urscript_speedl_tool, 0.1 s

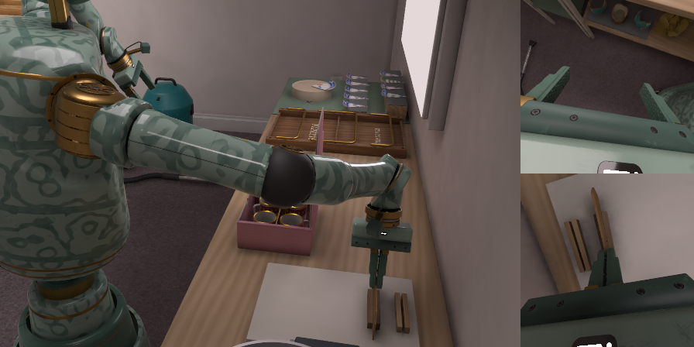R 233 650 805, -5 96 -26, -98 0 19, 2. L -337 499 1480, 45 85 26, 0 28 -96, 110. Base. Camera 726, 0 46 89, 100 0 0

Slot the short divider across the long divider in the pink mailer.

speedl(in_tool([0.032, 0.000, -0.116, 0.00, 0.00, 0.00]), a=5) # right
rq_move(254) # right
speedl(in_tool([0.000, 0.000, 0.000, 0.00, 0.00, 0.00]), a=5) # left
rq_move(0) # left
set_base([0.000, 0.000, 0.00])
